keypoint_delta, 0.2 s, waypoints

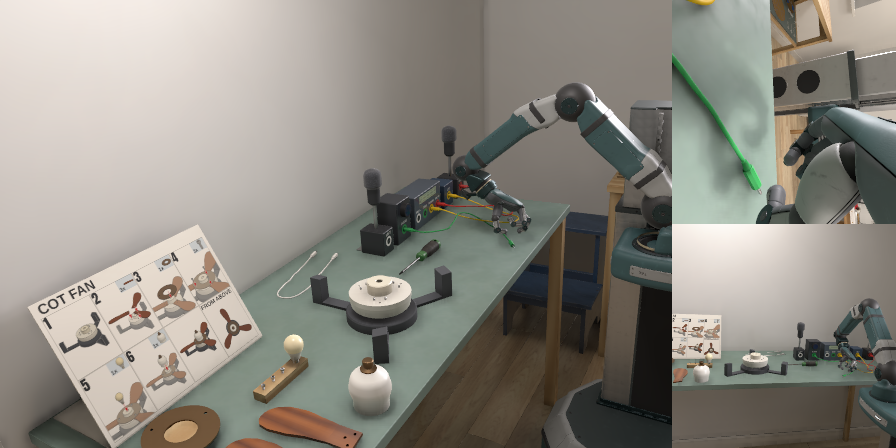R 443 711 1597, 0 85 -53, 100 1 1, 15, tips 18 26 107, 17 68 108, 6 44 74. Base. Camera 746, -4 37 93, 100 10 0

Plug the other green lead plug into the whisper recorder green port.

R504536500493499501502499500t500499500i500500500m500500500
